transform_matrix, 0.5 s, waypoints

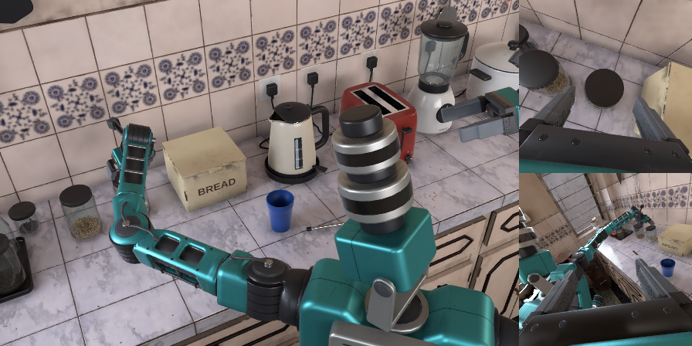R 388 -50 501, -38 89 -26, 92 33 -21, 94. L 430 759 196, 36 49 -79, 81 -59 0, 94. Camera -541 2 1060, 74 28 -61, 33 -94 -4
right matrix: 0.098 0.921 -0.378 0.388 0.314 0.332 0.890 -0.050 0.944 -0.206 -0.256 0.501; gripper: 0.094
left matrix: 0.464 0.811 0.356 0.430 0.644 -0.585 0.492 0.759 0.608 0.001 -0.794 0.196; gripper: 0.094

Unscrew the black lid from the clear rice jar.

right matrix: 0.098 0.920 -0.379 0.388 0.314 0.333 0.889 -0.050 0.944 -0.206 -0.256 0.501
left matrix: 0.459 0.816 0.352 0.455 0.647 -0.578 0.497 0.794 0.609 0.000 -0.793 0.144
